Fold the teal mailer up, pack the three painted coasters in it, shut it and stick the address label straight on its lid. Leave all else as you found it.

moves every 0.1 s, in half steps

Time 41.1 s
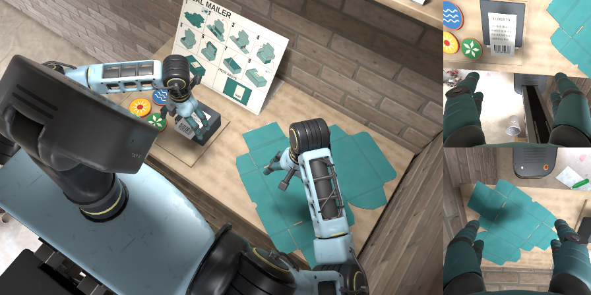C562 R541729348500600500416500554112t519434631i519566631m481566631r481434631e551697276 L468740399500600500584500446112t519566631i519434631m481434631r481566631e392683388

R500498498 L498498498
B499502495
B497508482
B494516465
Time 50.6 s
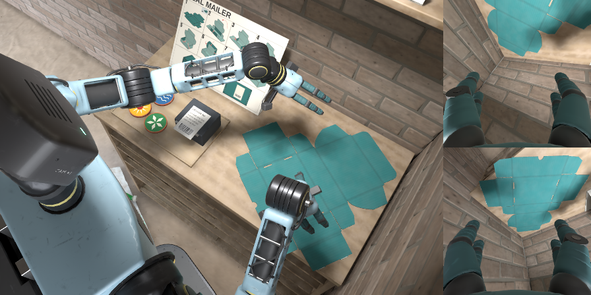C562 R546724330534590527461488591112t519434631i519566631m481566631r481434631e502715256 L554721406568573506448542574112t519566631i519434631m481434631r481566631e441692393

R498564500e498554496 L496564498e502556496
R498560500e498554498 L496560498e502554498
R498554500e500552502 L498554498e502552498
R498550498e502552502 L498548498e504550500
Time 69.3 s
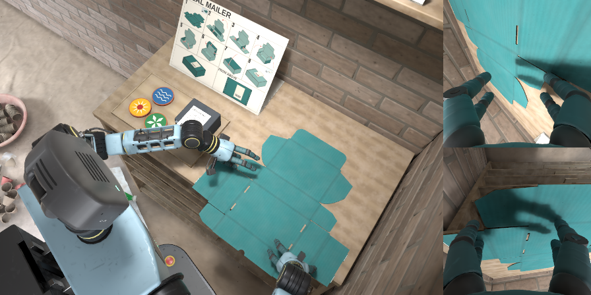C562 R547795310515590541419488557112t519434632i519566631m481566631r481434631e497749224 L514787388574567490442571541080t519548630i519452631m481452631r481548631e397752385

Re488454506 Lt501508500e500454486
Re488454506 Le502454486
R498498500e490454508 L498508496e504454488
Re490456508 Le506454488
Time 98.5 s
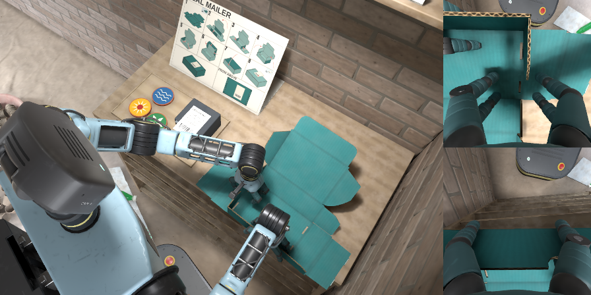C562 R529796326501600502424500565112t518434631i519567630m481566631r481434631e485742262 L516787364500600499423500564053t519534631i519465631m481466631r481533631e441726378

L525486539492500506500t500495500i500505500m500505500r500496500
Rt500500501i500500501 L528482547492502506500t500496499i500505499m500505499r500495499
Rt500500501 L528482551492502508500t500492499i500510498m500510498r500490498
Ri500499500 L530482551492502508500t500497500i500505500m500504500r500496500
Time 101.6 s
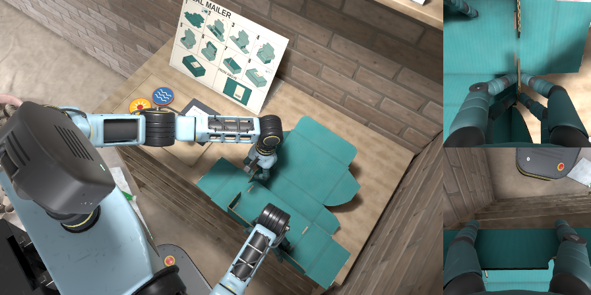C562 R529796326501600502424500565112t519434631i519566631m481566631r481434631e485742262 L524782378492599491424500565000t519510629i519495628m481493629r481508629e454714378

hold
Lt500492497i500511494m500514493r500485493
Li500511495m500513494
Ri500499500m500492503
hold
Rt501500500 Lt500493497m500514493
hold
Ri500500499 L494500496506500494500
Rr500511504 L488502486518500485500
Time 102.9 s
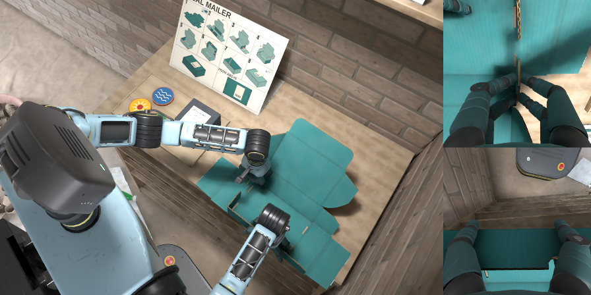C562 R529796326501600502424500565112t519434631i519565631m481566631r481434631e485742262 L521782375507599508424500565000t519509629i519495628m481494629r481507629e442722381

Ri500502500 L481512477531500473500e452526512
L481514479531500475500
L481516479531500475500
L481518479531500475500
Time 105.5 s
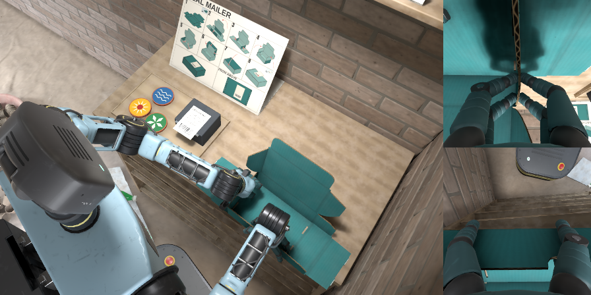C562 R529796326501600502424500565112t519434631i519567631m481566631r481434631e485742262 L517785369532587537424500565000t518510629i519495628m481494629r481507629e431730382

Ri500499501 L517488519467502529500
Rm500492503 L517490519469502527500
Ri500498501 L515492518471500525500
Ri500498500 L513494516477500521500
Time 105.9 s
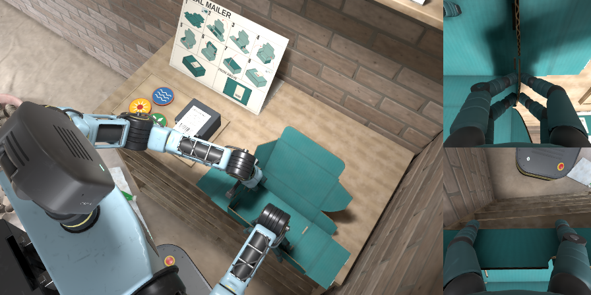C562 R529796326501600502424499565112t519434631i519566631m481566632r481434631e485742262 L519783372519596522424500565000t518510629i519495628m481494628r481507629e436726383

Rm500492502 L510496512481500517500
L508498510482500515500
Rr500511503 L508498510484500513500t500495498i500508496m500509496r500490496
L506500506488500508500t500499500i500502499m500503499r500497499
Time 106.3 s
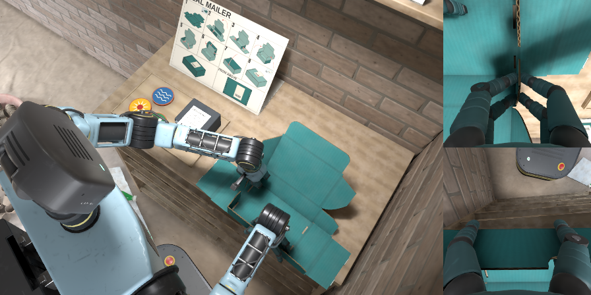C562 R529796326501600502424500565112t519434631i519565631m481566631r481434631e485742262 L520783374511599512424500565000t518510630i519495628m481494629r481508629e440724383

Lt500501500i500499500m500499500r500501500
Ri500501500 Lt500504500i500497500m500497500r500503500
Lt500506500i500493500m500494500r500506500
Lt500515501i500480502m500482502r500516501
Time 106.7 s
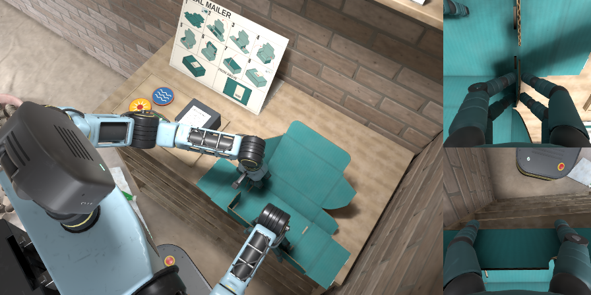C562 R529796326501600502424500565112t519434631i519566631m481566631r481434631e485742262 L520783374510599511424500565008t518515630i519491629m481490629r481512629e441723382

Ri500501500 Lt500512501i500482502r500516501
Rr500511504 Lr500512502
Rt499500500 Lr500505501
Rm500491503
hold
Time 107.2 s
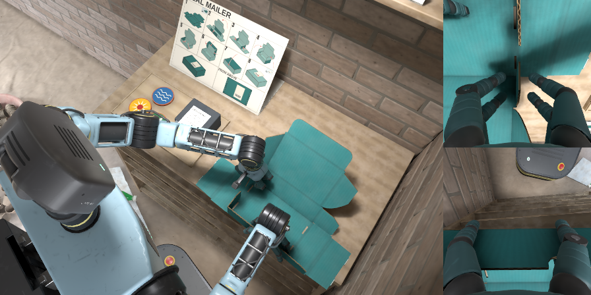C562 R529796326501600502424500565112t518434631i519566631m481566631r481434631e485742262 L521783374510599511424500565035t518525631i519475631m481474631r481526631e441723382

Ri500499500
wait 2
L488506488
Rt501500499 L477512475502500500500i500501500m500501500r500498500
L467518463502500498500i500500501r500499500
L465520459504500498500
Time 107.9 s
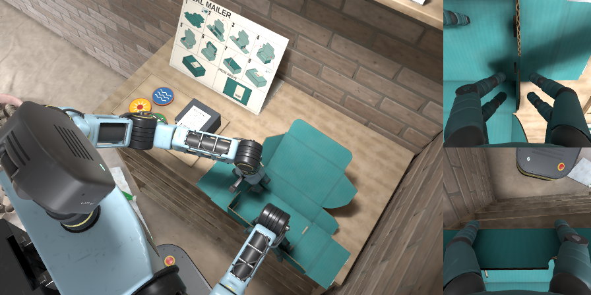C562 R529796326501600502424500565112t519434631i519566631m481566631r481434631e485742262 L518784370510599511424500565034t518525631i519475631m481475631r481525631e438725382

L467520463t500496499i500505499m500506499r500494498
Ri500501499 L473518469502500498500t500501500i500501500m500500501r500499500
Rt500500501 L481512481t500497499i500506498m500505499r500494498
L492506490t500501501i500499501m500498501r500502501
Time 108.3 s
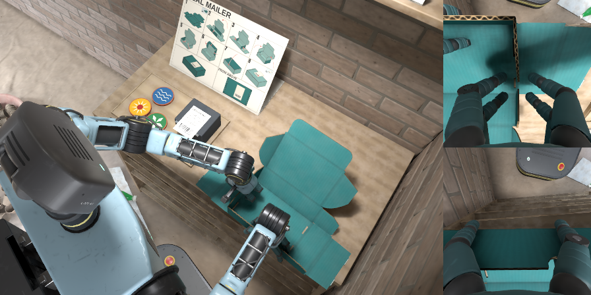C562 R529796326501600502424500565112t519434630i519566631m481566631r481434631e485742262 L513787365512599513424500565031t518524630i519477631m481477631r481522630e434728381

Lt500500501
Lt500498501i500500501m500500501r500501501
Lt500497499i500506499m500506499r500495499
Lt500499500i500502500m500501500r500499500
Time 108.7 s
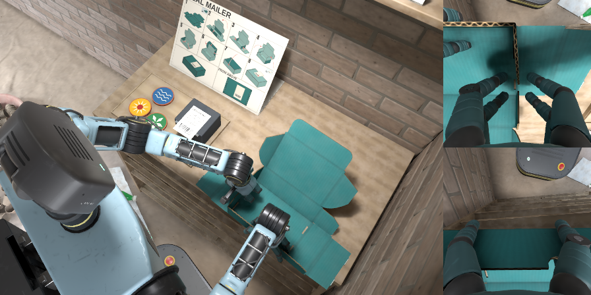C562 R529796326501600502424500565112t519434631i519566630m481566631r481434631e485742262 L513787365512599513424501565026t518522631i519479631m481479631r481521631e434728381

Lt500499500m500501500
Ri500500501 Lt500497500i500501500m500501500r500499500
Lt500497499i500506498m500506498r500495499
Lt500497500i500502500m500502500r500498500
Lt500496499i500507498m500507498r500494498
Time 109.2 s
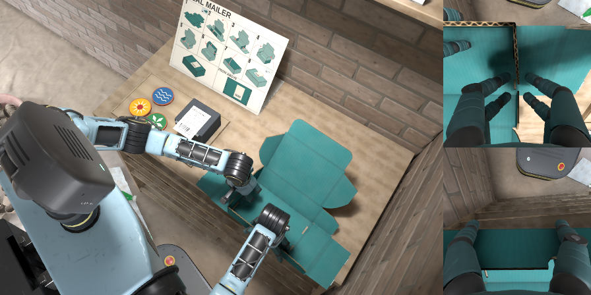C562 R529796326501600502424500565112t519434631i519567631m481566631r481434631e485742262 L513787365512599513424501565020t518519630i519483630m481482630r481518630e434728381

Lt500497501i500501501m500502501r500498501
Rm500491504 Lt500499500i500503500m500503500r500497500
Lt500495498i500509497m500508497r500491497
Lt500498499i500503499m500503499r500497499
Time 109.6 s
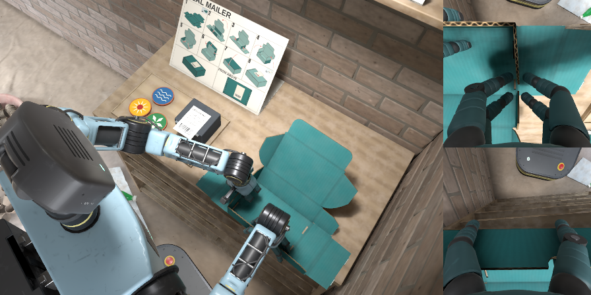C562 R529796326501600502424500565112t519434631i519567631m481566631r481434631e485742262 L513787365512599513424501565010t518515630i519488629m481488629r481512629e434728381

Lt500495499i500507498m500507498r500493498
Rm500491503 Lt500502501i500498501m500498501r500502501
Ri500499500 L502500500t500498500i500505499m500505499r500495499
Lt500502501i500498501m500498501r500502501
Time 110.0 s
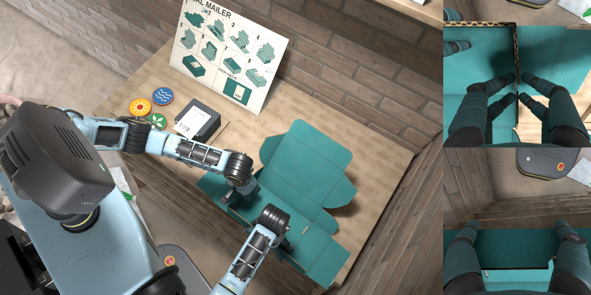C562 R529796326501600502424499565112t519434631i519566631m481566632r481434631e485742262 L513787365512599513424501565006t518513630i519491629m481491629r481510629e434728381

Lt500496499i500505498m500505498r500495498
Lt500501500i500498501m500498501r500501501
Lt500496499i500505499m500505499r500495499
Lt500494498i500510496m500510496r500490496
Ri500501499m500492502 Lt500491496i500514493m500514493r500486493
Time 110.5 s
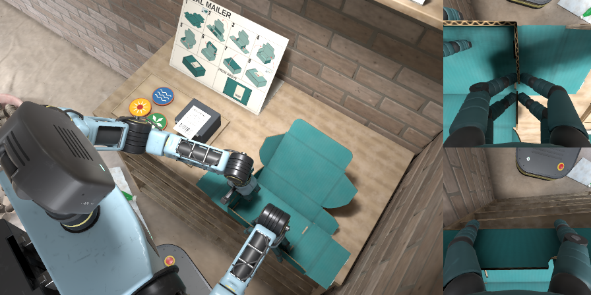C562 R529796326501600502424499565112t519434631i519565631m481566631r481434631e485742262 L513787365512599513424501565000t518510629i519495628m481493629r481508629e434728381

hold
L500500498t500492497i500511495m500514494r500486494
hold
Rt499500500m500491503
Ri500501500 Lm500514493r500486493
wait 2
Rt500500499 L500502500
L498512496496500504500
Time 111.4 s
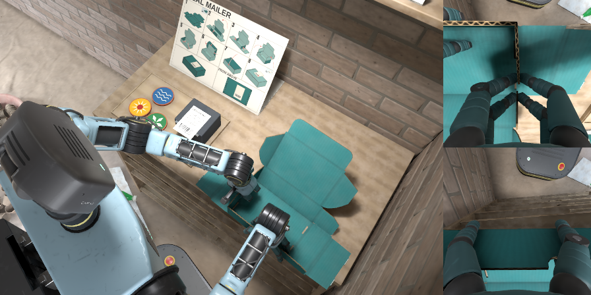C562 R529796326501600502424500565112t518434631i519567631m481566631r481434631e485742262 L513787364512599513424501565000t518509629i519495628m481493629r481507629e434728381

L494522494492500506500
Rm500491504 L494530492488500510500
Rt501500501 L494538492484500514500
L504536492483500517500
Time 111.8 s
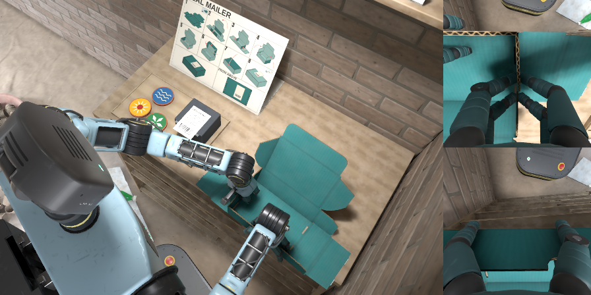C562 R529796326501600502424500565112t518434631i519567631m481566631r481434631e485742262 L512790363507599507424500565000t518509629i519495628m481494629r481507629e435728380

L512532492482500515500
Ri500499500 L518526489
L520526487
L516534491i500508496
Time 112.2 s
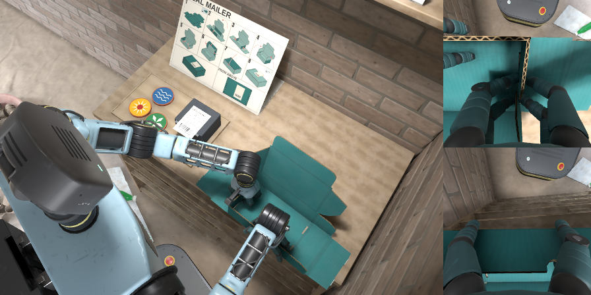C562 R529796326501600502424499565112t519434631i519566631m481566632r481434631e485742262 L513793361500600500424500565000t518511629i519497627m481493629r481507629e440727376

L510538496
L506532502
Rm500492503 Li500509495
hold
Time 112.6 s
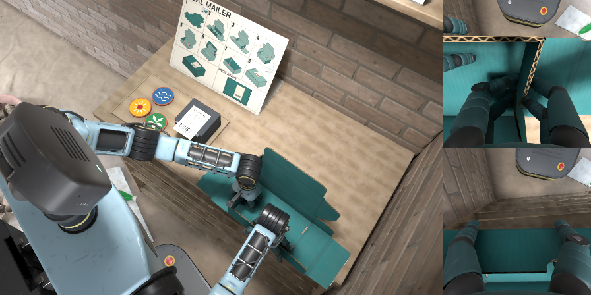C562 R529796326501600502424500565112t519434631i519566631m481565632r481434631e485742262 L514796360500600500424500565000t518511629i519497627m481493629r481507629e441727375

Rm500492502
Rr500512504
Rm500493502
Lt500493498i500506498m500510496r500490496
Lt500495499i500503499m500507497r500493497
Lt500497500i500501500m500505498r500495498
Lt500498500i500500501m500503499r500496499
Li500499500m500503499r500497499
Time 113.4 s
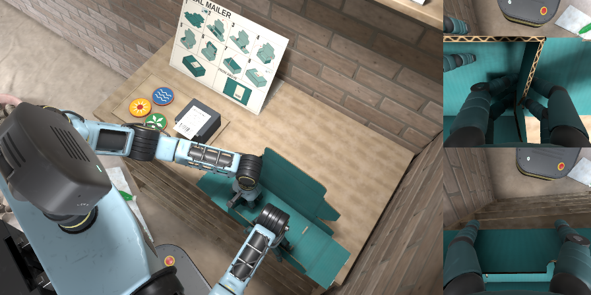C562 R529796326501600502424500565112t519434631i519566631m481566631r481434631e485742262 L514796360500600500424500565000t518511629i519496628m481493629r481507629e441727375

Lt500499501i500499501m500502500r500498500
Lm500501500r500499500
hold
Rm500494503 Li500499500r500499500
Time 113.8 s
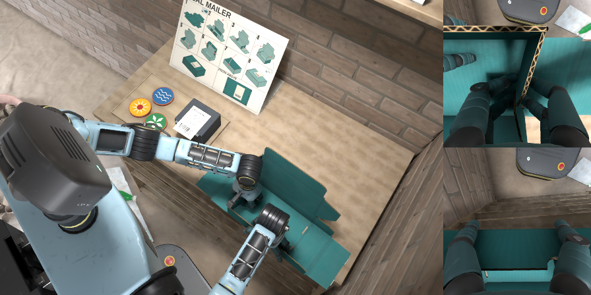C562 R529796326501600502424500565112t519434631i519566631m481566631r481434631e485742262 L514796360500600500424500565001t518511629i519494629m481492629r481508629e441727375

R500510498 Lt500497500i500503499m500504499r500496499
R500488498 Lt500490496i500514492m500515492r500485492
R500462498t500502500i500499500m500495501r500508502 Lt500482491i500525483m500527483r500474483
R502440498502500496500t500505501i500492503m500493502r500507502 Lt500479489i500528480m500531479r500469479
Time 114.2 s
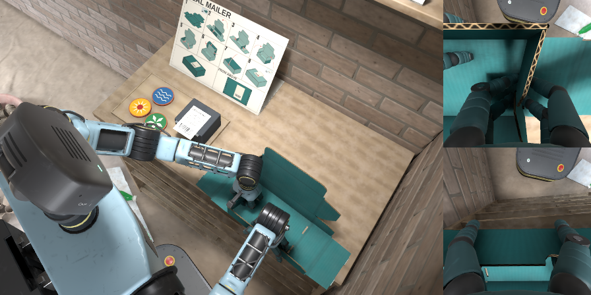C562 R529794325501600501424500565112t519435632i519565631m481562633r481441634e486742262 L514796360500600500424500566000t518510628i519496628m481493628r481507628e441727375

R504430498510500492500t500511503i500482505m500486503r500511502
R504430496516500487500t500519504i500468505m500472504r500525503
R508434494518500485500t500501498i500500498m500502497r500496497
R514446486516500487500t500496497i500508496r500491496
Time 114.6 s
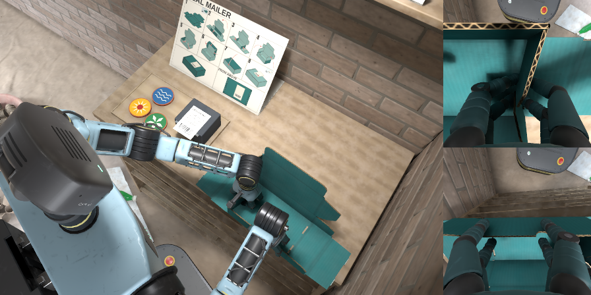C562 R529782325507599508424500565078t519449635i519544636m481544636r481456636e484742258 L514796360500600500424500565000t518510628i519497627m481494628r481507628e441727375

R521462475514500490500t500494496i500512495m500513495r500487495
R529480461510500492500t500501499i500504497m500504497r500496497
R534492451508500494500t500504500i500498499m500498499r500501499e491498458
R538500445t500504500i500497500m500496500r500503500
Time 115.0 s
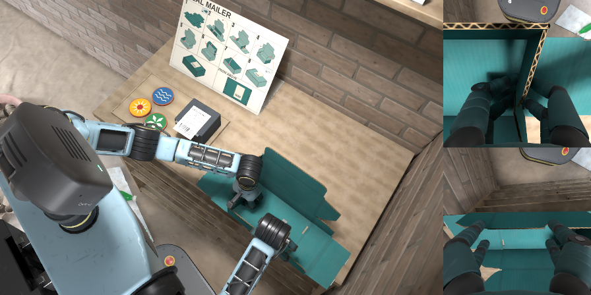C562 R533777319513598515424500565094t519445631i519555631m481556631r481444631e483742251 L514796360500600500424500565000t518510628i519497627m481494628r481507628e441727375

R538504443504500496500t500504501i500494501m500495501r500505501
R540504443504500496500t500513501i500480501m500481501r500520501
R538504445504500496500t500504500i500496500m500496500r500503500
R538504443504500496500t500502499i500498499m500498499r500501499
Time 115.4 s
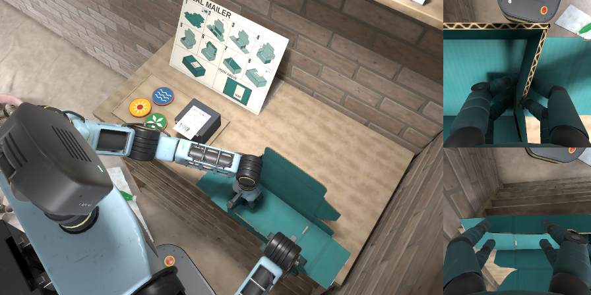C562 R539777309515597518424500565073t519454632i519543632m481544632r481456633e482741244 L514796360500600500424500565000t518510628i519497627m481494628r481507628e441727375

R540504443504502496500t500501499i500498499m500499499r500501499
R540504443504502496500t500512500i500482499m500482499r500518499
R540504445504500496500t500505500i500496500m500496500r500503500e491490466
R538504445504500496500t500503500m500498500r500502500
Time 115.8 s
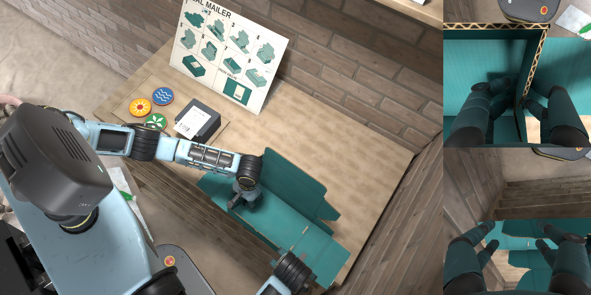C562 R545777299518596521424500565059t519460632i519536631m481537632r481463632e482739237 L514796360500600500424500565000t518510628i519497627m481494628r481507628e441727375

R538508447504500496500t500501499i500503499m500502499r500499499
R535526457500500498500r500501499
R533546471496500502500t499500500m500500499r500499500
R532556497492500506500t500504500i500493500m500493500r500506500
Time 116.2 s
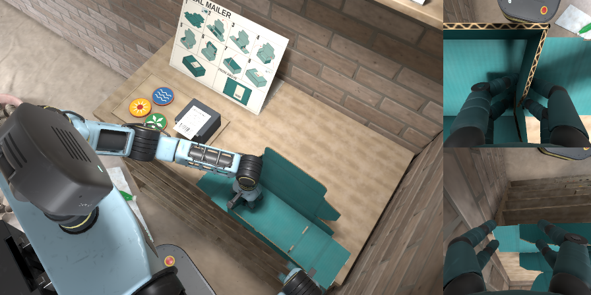C562 R550781291518596522424500565062t519461631i519539631m481539631r481461631e481738233 L514796360500600500424500565000t518510628i519497627m481494628r481507628e441727375

R535554523490500508500t500501500i500499500m500499500r500501500
R535536545490500508500
R538518559490500506500e552510562
R530504569490500504500
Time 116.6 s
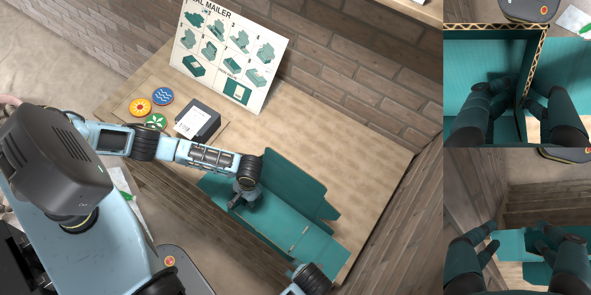C562 R556787296514598517424500565059t519462631i519537631m481537631r481462631e489739240 L514796360500600500424500565000t518510628i519497627m481494628r481507628e441727375

R520498575492500504500
R511494580492500506500
R509492580
R505490580494500504500m500502501
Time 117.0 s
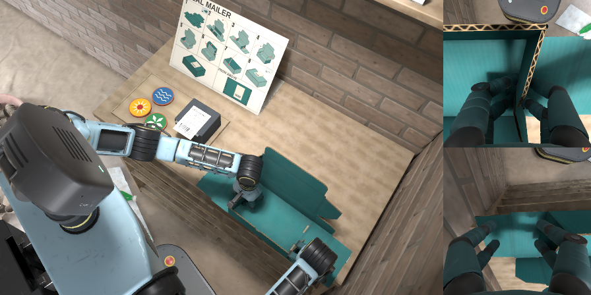C562 R559787308511599513424500565059t519462631i519537631m481537631r481462631e497739251 L515796360501600500424500565000t518510628i519497628m481494628r481507628e441727375

R498490576494502504500
R478494567492502506500i500504501m500501500
R458498551492502506500i500505501m500499500
R439502530492500506500
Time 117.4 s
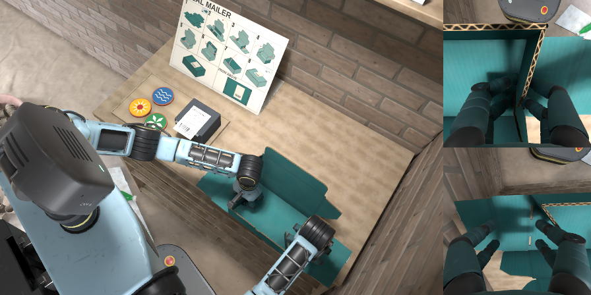C562 R556785319508599509424500565058t519462631i519537631m481539631r481462631e500739260 L515796360501600500424500565000t518510628i519497628m481494628r481507628e441727375

R432504512492500506500i500504500
R442504500
R458502493
R478502493
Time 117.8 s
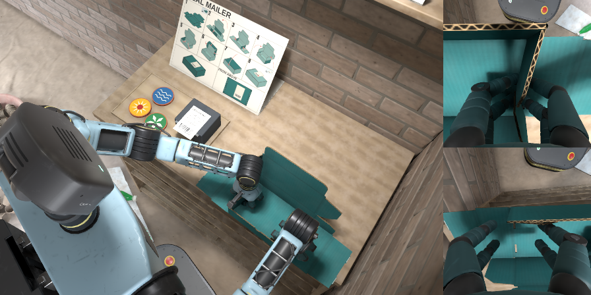C562 R546786320505600506424500565061t519462631i519539631m481538631r481462631e495740259 L515796360501600500424500565000t518510628i519497627m481494628r481507628e441727375

hold
hold
hold
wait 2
R502502502
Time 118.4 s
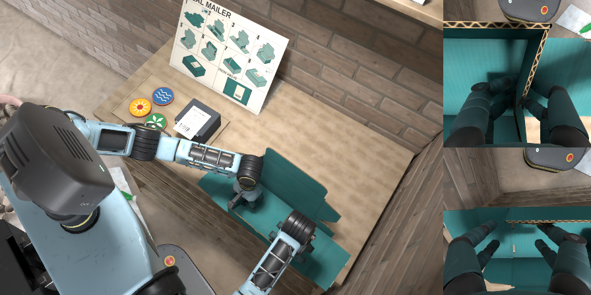C562 R545786320505600506425500566060t519462631i519538631m481538631r481462631e494740258 L515796360501600500425501566000t518510628i519497627m481494628r481506628e441727375

R526502503496498504500e517494519
R550502502492498506500t500501500i500500499m500499500r500501500
R568502500490498508500t500504500i500493499m500494499r500506499
R570502496492500506500t500509499i500484498m500486498r500514498
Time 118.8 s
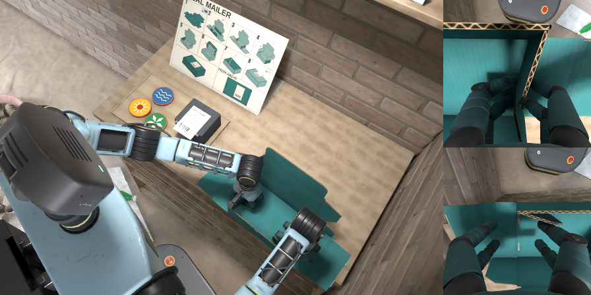C562 R551786320502600502424500565059t519463631i519538631m481537631r481463631e499739262 L515796360501600500425501566000t518510628i519497627m481494628r481506628e441727375

R564500488t500518497i500473495m500474494r500526494 L498520504
R557500482498500500500t500520496i500471493m500472493r500528493
R555500480500500498500t500498501i500505501m500505501r500495501
R557502482502500494500t500493503i500512504m500512504r500488504
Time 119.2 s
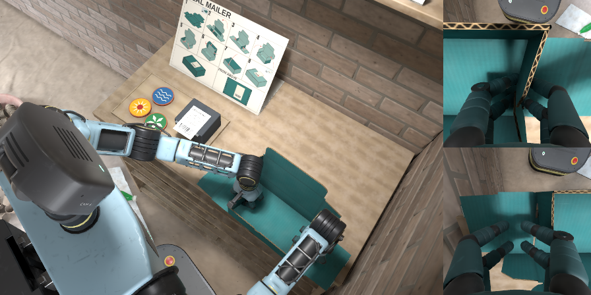C562 R561786317500600500424500565016t519480628i519513627m481513627r481487627e506736264 L515796360501600500425501566000t518510628i519497628m481494628r481506628e441727375

R562502486508500490500t500491503
R566502492510500488500t500501501i500504502m500504502r500496502
R570504494511500484500
R572504500511500484500t500504500i500497500m500497500r500503500
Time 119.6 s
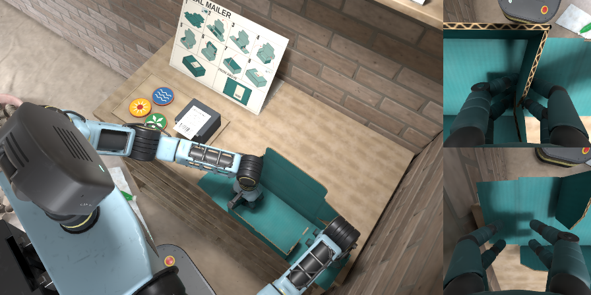C562 R572786315506600505424501565037t519474631i519527631m481527631r481473631e510734263 L515796360501600500425501566000t518510628i519497627m481494628r481506628e441727375

R577504518512500486500t500505499i500492498m500492498r500508498
R583502541510500488500t500501500i500499500m500499500r500501500
R590500569i500499500m500499500r500501500
R587498585i500502501m500502501r500498501
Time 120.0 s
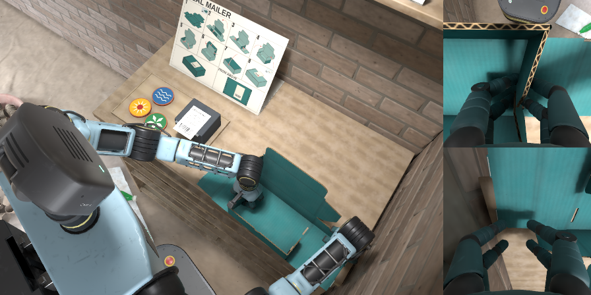C562 R585787320513599510424503565030t519476631i519523631m481523631r481477631e517728269 L515796360501600500425500566000t518510628i519497627m481494628r481506628e441727375

R560496570
R531496541
hold
hold
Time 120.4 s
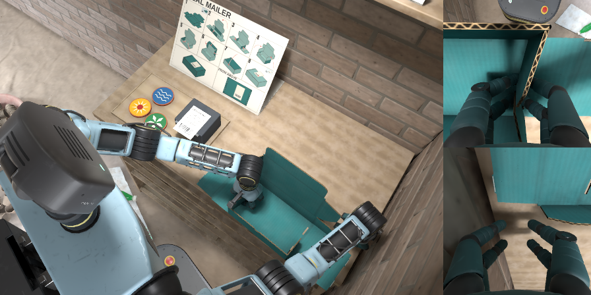C562 R593787328513599511424503565032t519476631i519524631m481524631r481476631e524718280 L515796360501600500425501566000t518510628i519497628m481494628r481506628e441727375

hold
hold
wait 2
R502502504
hold
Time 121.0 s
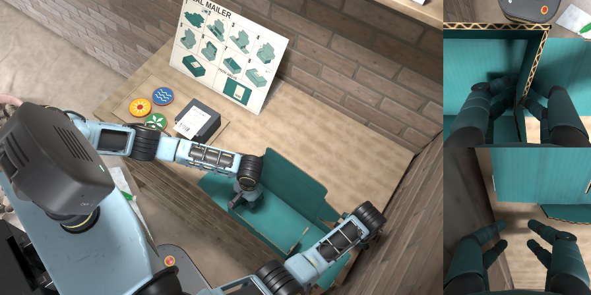C562 R593787328514598511424503565032t519476631i519524631m481524631r481476631e524718280 L515796360501600500425500566000t518510628i519497628m481494628r481506628e441727375

hold
hold
hold
R486502510510500508500t500497500i500503500m500503500r500497500
R473502519520500515500t500495500i500505500m500505500r500495500
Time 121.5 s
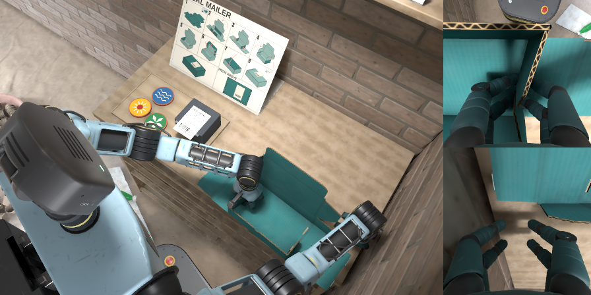C562 R593787329513598512424502565033t519475631i519524631m481525631r481475631e524718280 L515796360501600500425500566000t518510628i519497628m481494628r481506628e441727375

R461504519525502521500t500495500
R456504509525502519500t500495500i500505500m500505500r500495500
R456504489
R455502469t500495500i500505500m500505500r500495500
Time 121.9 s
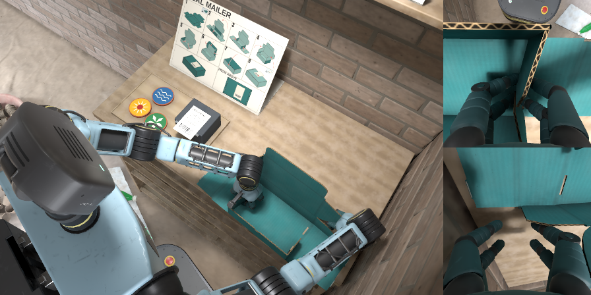C562 R586787331503597525426486565044t519469631i519530631m481530631r481470631e521723276 L515796360501600500425500566000t518510628i519497628m481494628r481506628e441727375

R453502461500500500500t500497500i500505500e453552453
R449502464496500498500t500496500i500507500m500505500r500495500e449548456
R441504472496500496500i500506500e445544460
R433504480496500496500i500505500e443542460
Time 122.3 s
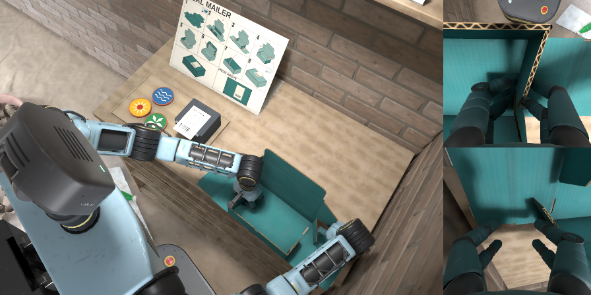C562 R578787325504597525426486566053t519465631i519535631m481534631r481466631e513731269 L515796360501600500425500566000t518510628i519497627m481494628r481506628e441727375

R423508484496498496500
R422510488494498496500i500503499m500503499
R424510498494498496500
R430508514494498496500m500504499
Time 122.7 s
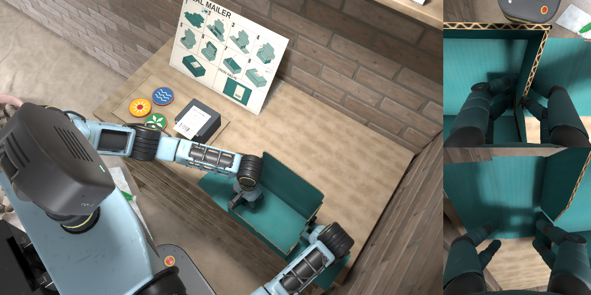C562 R566788322506597523426489566056t519465631i519537631m481533631r481465631e503737262 L515796360501600500425500566000t518510628i519497627m481494628r481506628e441727375

R443504538494498494500i500501500
R458502555494498494500i500498501m500505500
R480498571496498494500
R496498574i500498500
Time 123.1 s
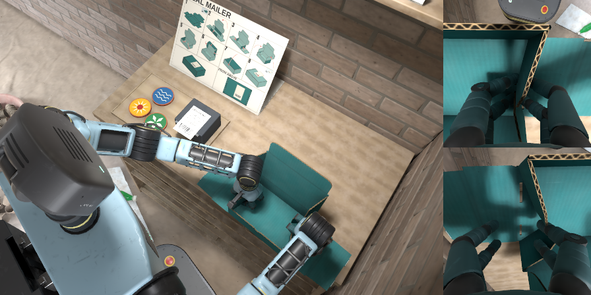C562 R558788329509598520425493566057t519465631i519538631m481536631r481465631e499738265 L515796360501600500424500565000t518509628i519497628m481494628r481506628e441727375

R502498556i500498500
R501496530498500498500t500502500i500496500m500498500r500502500
R498484508498500496500t500505500i500493500m500493500r500508499
R494470494498502494500t500511498i500484498m500483498r500517497
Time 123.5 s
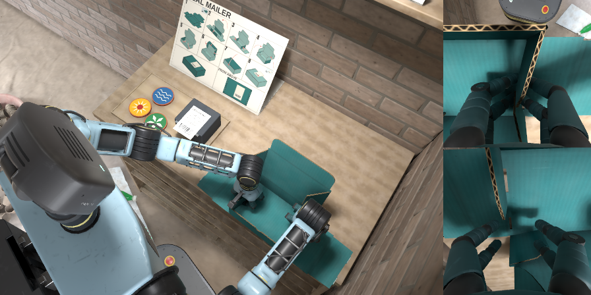C562 R558787336511597520425495566052t519466631i519534631m481535631r481466631e501737269 L515796360501600500424501565000t518509628i519496628m481494628r481506628e441727375

R492458488498502492500t500520495i500472492m500471492r500529491e486506490
R489454482498500492500t500522494i500470490m500469490r500530490
R497458464498500494500t500496502i500506502m500506502r500493502
R508468438500500494500t500490504i500515505m500518506r500484506
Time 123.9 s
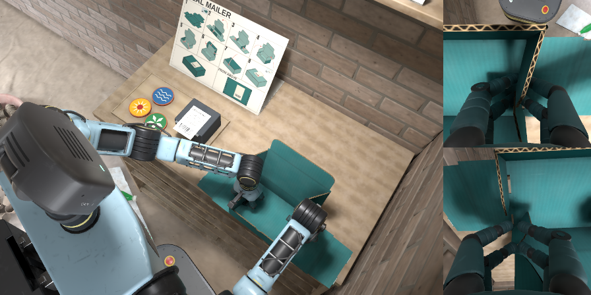C562 R557780333515597519425499566007t519486627i519509625m481508625r481492625e498739266 L515796360501600500424501565000t518509628i519496628m481494628r481506628e441727375

R521480407i500518506m500525507
R528492387504500496500t500498501i500506502m500511503r500493502
R526502381508500492500m500500501e471506409
R520510383512500488500t500504500i500496500m500494500r500503500e455504407
